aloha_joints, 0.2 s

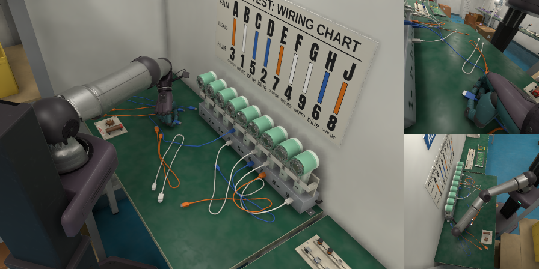R joints 15 98 49 30 114 -103 19, 589 -114 -4, 0 -34 -94, -100 1 0, 4, tips 18 32 106, 18 59 107, 6 43 72, -10 41 64, -21 39 58. Torso joints 780. Base. Camera -459 -472 901, 73 17 -66, 24 -97 1
[0.257, 1.715, 0.854, 0.531, 1.993, -1.806, 0.330, 0.04, 0.018, 0.032, 0.106, 0.018, 0.059, 0.107, 0.006, 0.043, 0.072, -0.010, 0.041, 0.064, -0.021, 0.039, 0.058, 0.780, 0.000, 0.000, 0.000]

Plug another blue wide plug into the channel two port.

[0.257, 1.714, 0.854, 0.532, 1.993, -1.806, 0.330, 0.00, 0.019, 0.043, 0.101, 0.020, 0.048, 0.102, 0.006, 0.043, 0.069, -0.010, 0.041, 0.061, -0.020, 0.039, 0.056, 0.780, 0.000, 0.000, 0.000]
